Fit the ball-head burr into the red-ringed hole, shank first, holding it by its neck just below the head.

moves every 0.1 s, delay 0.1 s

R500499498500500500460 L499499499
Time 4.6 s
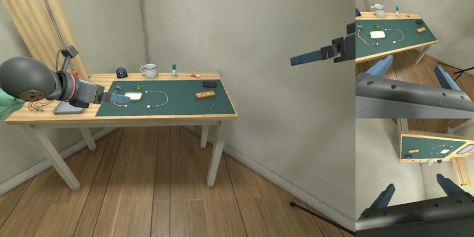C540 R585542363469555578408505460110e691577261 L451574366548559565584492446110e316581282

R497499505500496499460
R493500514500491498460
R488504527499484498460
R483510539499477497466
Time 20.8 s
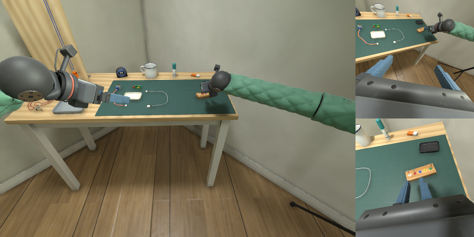C541 R540624455488567574599500517035e645581336 L452573365548559565584492446110e317580280

R504468482500500500524
R502480489
R502492495
hold
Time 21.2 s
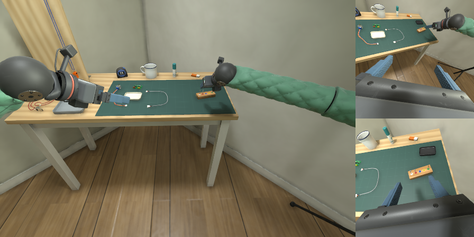C540 R541613449488566574599499517070e650576334 L451573365548559565584492446110e317580281

hold
hold
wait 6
R500498500
hold
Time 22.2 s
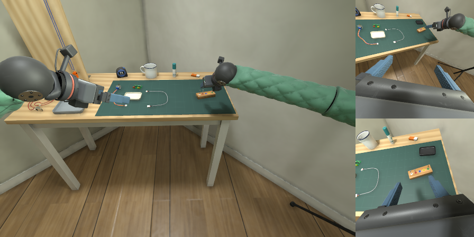C540 R541613449488567574599499517070e650576334 L452573365548559565584492446110e317580281

hold
hold
hold
hold
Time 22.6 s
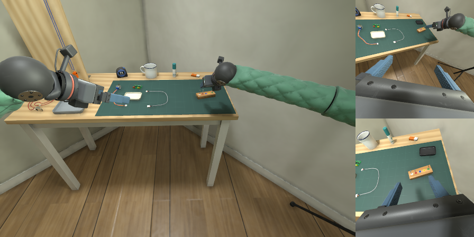C540 R540613449488567574599499517070e650576334 L451573365548559565584492446110e317580281

R501499499
hold
hold
hold
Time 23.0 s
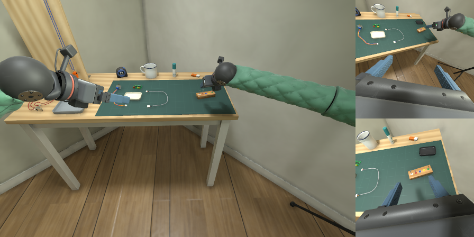C540 R540613449488567574599499517070e650576334 L451573365548559565584492446110e317580281

done
